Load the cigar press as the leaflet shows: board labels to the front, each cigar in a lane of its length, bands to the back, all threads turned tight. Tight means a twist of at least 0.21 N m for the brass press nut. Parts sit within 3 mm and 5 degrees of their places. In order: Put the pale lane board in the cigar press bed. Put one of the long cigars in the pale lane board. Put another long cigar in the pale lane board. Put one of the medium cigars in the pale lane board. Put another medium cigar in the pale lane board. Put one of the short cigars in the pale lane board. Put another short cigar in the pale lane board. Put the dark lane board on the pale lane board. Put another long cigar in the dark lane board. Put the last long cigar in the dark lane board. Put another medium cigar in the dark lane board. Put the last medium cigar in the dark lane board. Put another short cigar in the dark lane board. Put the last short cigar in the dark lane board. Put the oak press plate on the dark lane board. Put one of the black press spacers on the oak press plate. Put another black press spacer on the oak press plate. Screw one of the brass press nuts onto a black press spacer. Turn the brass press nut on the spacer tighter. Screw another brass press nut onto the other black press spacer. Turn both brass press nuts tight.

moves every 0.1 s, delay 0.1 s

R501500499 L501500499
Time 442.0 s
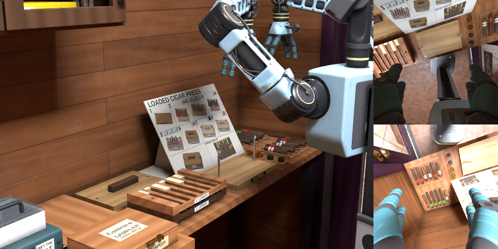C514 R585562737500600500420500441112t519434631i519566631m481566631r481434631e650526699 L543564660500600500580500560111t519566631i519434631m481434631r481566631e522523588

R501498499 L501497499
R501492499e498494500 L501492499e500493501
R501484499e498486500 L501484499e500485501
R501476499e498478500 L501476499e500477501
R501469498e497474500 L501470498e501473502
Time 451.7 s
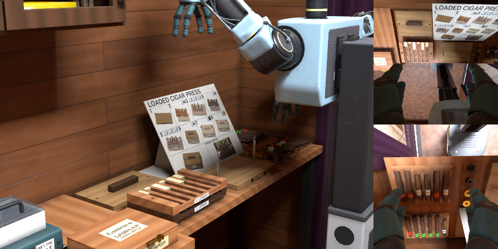C514 R594619735500600500440500420112t519434631i519566631m481566631r481434631e663533726 L503531646500600500559500581111t519566631i519434631m481434631r481566631e505490570

hold
hold
R500499498
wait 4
Rt500494498i500506498m500506498r500494498
Rt500485492i500515492m500515492r500485492
Rt500477486i500523486m500523486r500477486
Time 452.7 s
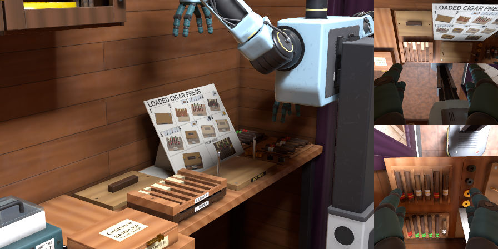C514 R594619734500600500440500420112t519430630i519569630m481569630r481431630e663533726 L503531646500600500559500581111t519566631i519434631m481434631r481566631e505490570

Rt500478484i500523484m500523484r500477484
hold
Ri500508493m500508493
hold
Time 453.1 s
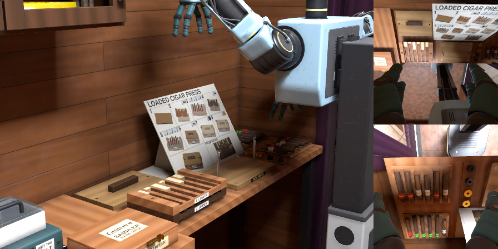C514 R594619734500600500440500420112t519406614i519593615m481593615r481407615e663533726 L503531646500600500559500581111t519566631i519434631m481434631r481566631e505490570

hold
L499515493t500493500i500507500m500507500r500493500
L497532487t500488500i500512500m500512500r500488500
L495550481t500488500i500512500m500512500r500488500
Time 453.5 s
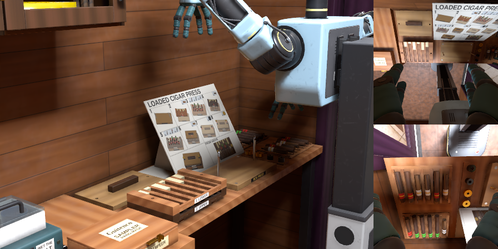C514 R594619734500600499440500420112t519406613i519594613m481594613r481406613e663533726 L503535645500600500559500581103t519559631i519440631m481440631r481560631e503491568

L493560477t500497500i500502500m500502500r500498500
L493565475t500491501i500514502m500514502r500486502e487523476
L493567474t500497500i500504500m500504500r500496500
L494567474t500489501i500517501m500517501r500483501
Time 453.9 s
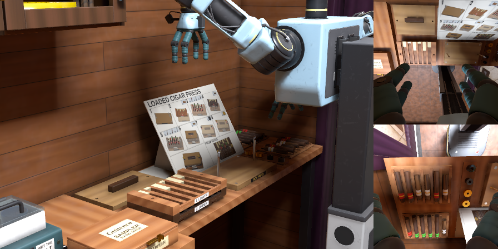C514 R594619734500600500440500420112t519406613i519594613m481594613r481406613e663533726 L501555637500600500559500581082t519550632i519451633m481451633r481549633e499499561

L495567475500501500500t500501499i500498498m500498498r500502498
L495568475t500490500i500514500m500514500r500486500e484538481
L494568475t500505499i500493499m500493499r500507499e484544481
L494568475e485550481
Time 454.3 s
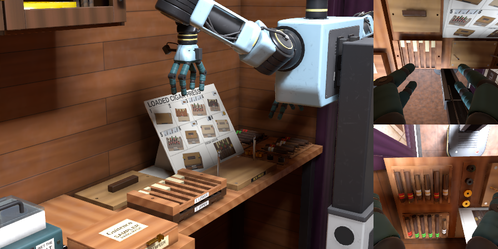C514 R594619734500600500440500420112t519406613i519594613m481594613r481406613e663533726 L499578629501600500559500581069t519544632i519458632m481458632r481542632e494511554

L493567475e489551480
L494567475e493550481
L494567475e498546480
L494568475e501543481
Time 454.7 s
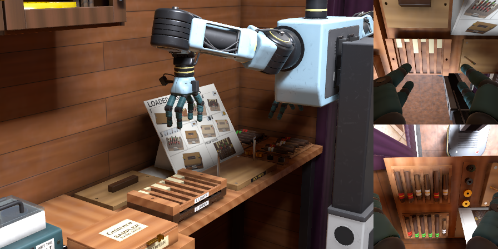C514 R594619734500600500440500420112t519406613i519594613m481594613r481406613e663533726 L496601622501600500559500581085t519551631i519450632m481450632r481551632e491527547

L493567474e503536485
L492565472e505532483
Re499502501 L491562469e508528483
L491554469e510524483
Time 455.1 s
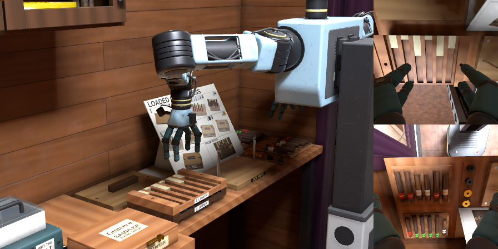C514 R594619734500600500440500420112t519406613i519594613m481594613r481406613e663533726 L494623613501600500559500581085t519551631i519449632m481449632r481551631e493538542

L493542472e510519485
L495526481e507511489
hold
L499504496
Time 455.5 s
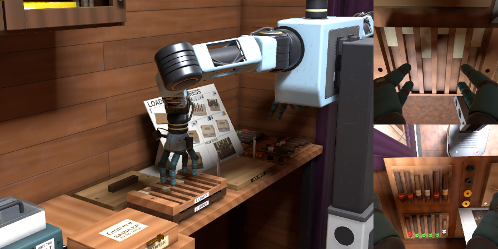C514 R594619734500600500440500420112t519406613i519594613m481594613r481406613e664534726 L492634606501600500559500581085t519551631i519449632m481449632r481551631e495543538

hold
hold
hold
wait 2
L501499499
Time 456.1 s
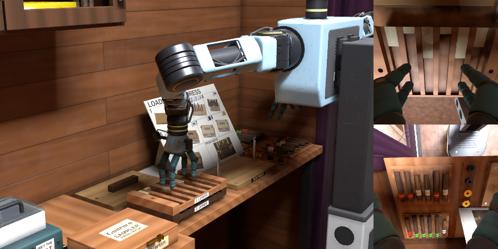C514 R594619734500600500440500420112t519406613i519594613m481594613r481406613e664534726 L492634606500600500559500581085t519551631i519449632m481449632r481551631e495543538

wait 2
L502510499
L502521499500501501500
L502526499
L501522499
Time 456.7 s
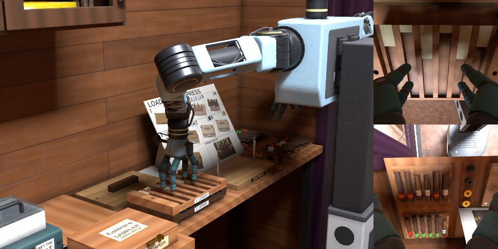C514 R594619734500600500440500420112t519406613i519594613m481594613r481406613e664534726 L492639606500600500560500580085t519551631i519449632m481449632r481551631e494545540

L501514499
hold
hold
hold
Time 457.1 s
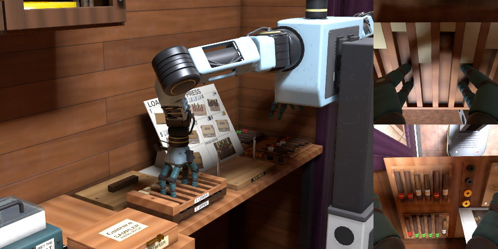C514 R594619734500600500440500420112t519406613i519594613m481594613r481406613e664534726 L492643606500600500560500580085t519551631i519449632m481449632r481551631e493546541

hold
hold
R493510502t500513509i500487509m500487509r500513509 Lt500495500i500504500m500504500r500496500
R486520504
R480529506t500513508i500488507m500488507r500511506 Lt500495500
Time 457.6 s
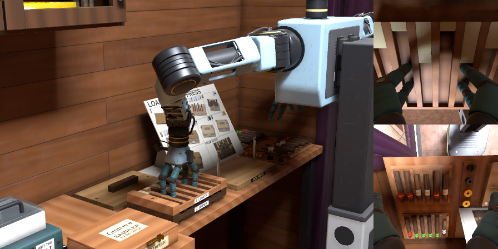C514 R592622735500600499440500420112t519416620i519586619m481586619r481414620e662536728 L492643605500600500560500580080t519548631i519452631m481451631r481549631e493546541

R477531506t500511506i500489506m500489506r500509504 Lt500495500i500504500m500504500r500495500
R476531507t500510506i500490506m500490506r500509505 Lt500500501i500499500
R475530509t500512507i500487508m500487508r500512508 Lt500501500m500499500r500495500
R474527512501499500500t500510505i500489507m500489507r500511507 Lr500499500
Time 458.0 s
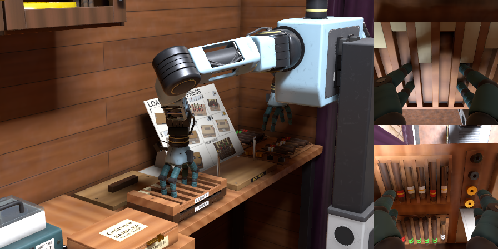C514 R584632737500600499440499420112t519429628i519574626m481574626r481425626e654546732 L492643605500600500560500580079t519547631i519451631m481452631r481547631e494546541

R473524516t500510503i500489504m500489504r500512505 L500499499t500486499i500519499m500519499r500481499
R472518520t500510501i500489502m500489502r500513502 L500493499t500473497i500539494m500539494r500461494
R471512523501500501500t500514501i500489501m500489501r500511501 L500484500t500464493i500553485m500553485r500447484
R471507526t500513500i500487500m500487500r500513500 L502470501
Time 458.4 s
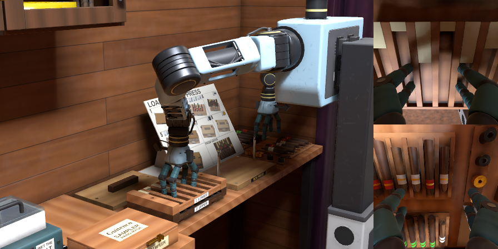C514 R575639743501600499440500420101t519443631i519560631m481560631r481440631e645555734 L492641605500600500560500580073t519544631i519454631m481454631r481544631e494545540

R471503528t500512500i500488500m500488500r500513500 L505458504r500449484
R472502529t500512500i500488500m500488500r500512500 L511448512
R472501529t500512500i500488500m500488500r500512500 L518447523500499499500
R471502529t500512500i500488500m500488500r500513500 L529459537
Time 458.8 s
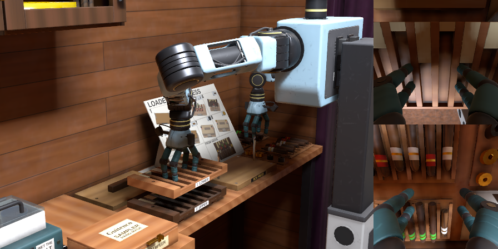C514 R565641752500600499440499420071t519459631i519546631m481546631r481454631e635561735 L495626609499600500560500580073t519544631i519454631m481454631r481544631e495542538

R472504529t500512500i500488500m500488500r500512500 L537475549e473491552
R475509526t500512500i500488500m500488500r500512500 L543489556
R479513521t500512500i500488500m500488500r500512500 L546495558
R487511512t500507500i500488500m500488500r500512500 L548498558
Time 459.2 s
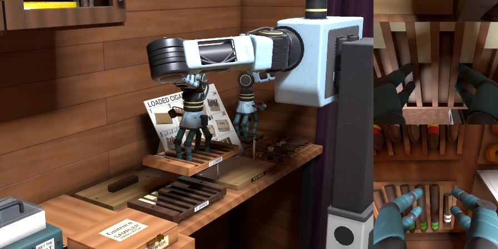C514 R556644761500600499440499420042t519474631i519532631m481532631r481469631e624565735 L506620626500600499559501581073t519544631i519454631m481454631r481544631e486540557

Rt500505500i500488500m500488500r500512500 L548498558
Rt500504499i500495499m500495499r500505499 L548499558
R501499500t500515495i500481493m500481493r500519493 L548499558e506508579
Rt500504499i500493498m500493498r500507498 L548499559e513506577
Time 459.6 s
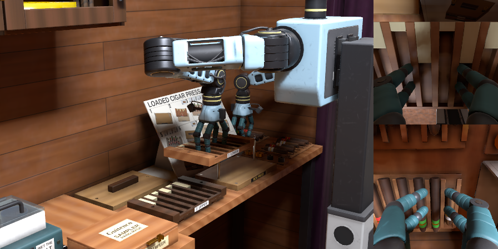C514 R554645763500600500440500420021t519483630i519520630m481520630r481481630e622567735 L521620645500600499559501581073t519544631i519454631m481454631r481544631e484543583

Rt500511496i500480493m500480493r500520493 L547499559
Rt500493502i500506503m500506503r500493503 L545501556
Rt500493503r500491504 L541503551
Rt500492503 L534504540
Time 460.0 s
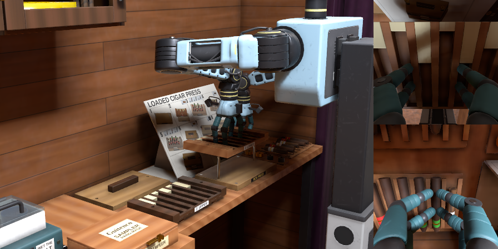C514 R554645763500600500440500420015t519483630i519514629m481514629r481486629e622567735 L535621665500600498559501581073t519544631i519454631m481454631r481544631e491546607

L525504530
L515502517
hold
hold
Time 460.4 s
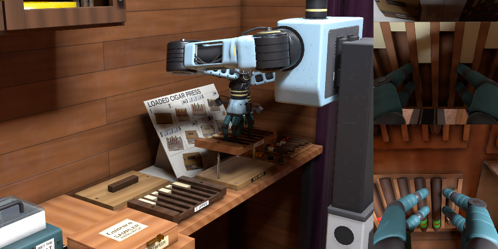C514 R554645763500600500440500420023t519480631i519519631m481519631r481480631e622567735 L542622673500600499559501581073t519544631i519454631m481454631r481544631e496548615

L501499499
hold
hold
L501500499500501500500
L502501498
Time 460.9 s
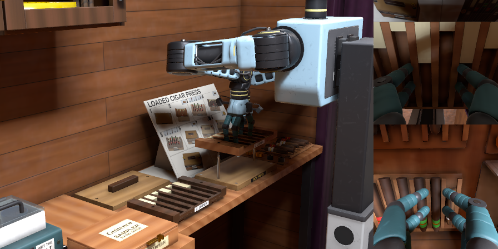C514 R554645763500600500440500420023t519480631i519519631m481519631r481480631e622567735 L542622673500600500559500581073t519544631i519454631m481454631r481544631e496548615

L501503498
L501504498
L500507498
L501509498
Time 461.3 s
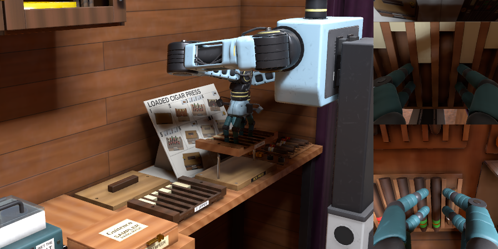C514 R554645763500600500440500420023t519480631i519519631m481519631r481480631e622567735 L542624673500600500560500580073t519544631i519454631m481454631r481544631e496549615

L501509498
L501508498
L500506499
L500505499
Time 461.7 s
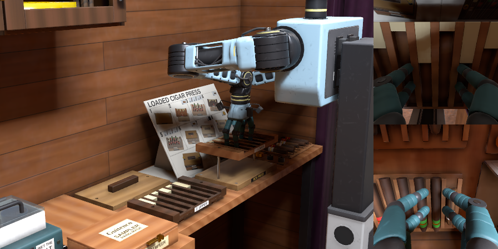C514 R554645763500600500440500420023t519480631i519519631m481519631r481480631e622567735 L543627673500600499560500580073t519544631i519454631m481454631r481544631e497550615

hold
L500501498
hold
hold
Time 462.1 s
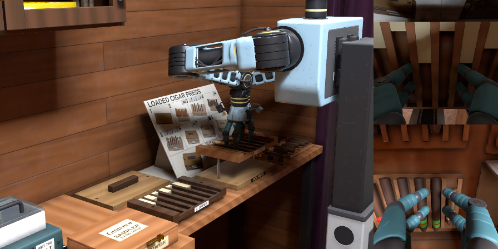C514 R554645763500600500440500420023t519480631i519519631m481519631r481480631e622567735 L542628673500600500560500580073t519544631i519454631m481454631r481544631e497551615

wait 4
L500498498
hold
hold
L500510498
L500522498
L500533498
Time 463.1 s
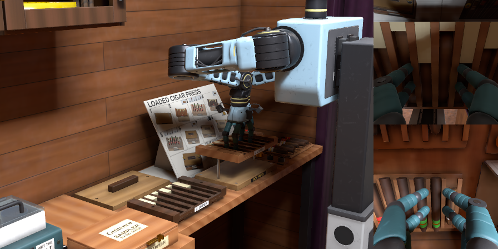C514 R554645763500600500440500420023t519480631i519519631m481519631r481480631e622567735 L542630673500600500560500580073t519544631i519454631m481454631r481544631e497552615

L500536498
L501533498
L501528498
L501521498
